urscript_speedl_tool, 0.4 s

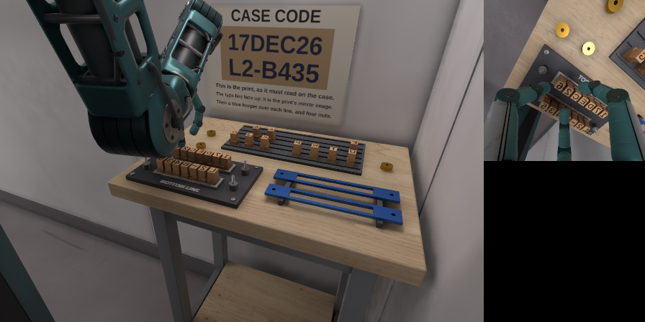R -144 272 602, 0 100 2, 96 1 -29, 53, tips 0 -35 152, 30 17 152, -30 17 152. Base. Camera 354, -1 50 87, 100 1 0

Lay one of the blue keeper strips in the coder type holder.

speedl(in_tool([-0.029, 0.133, -0.016, -0.29, 1.05, -1.06]), a=5)
rq_move(161)
set_thumb([0.000, 0.000, 0.000])
set_index([0.000, 0.000, 0.000])
set_middle([0.000, 0.000, 0.000])
set_base([0.000, 0.000, 0.000])
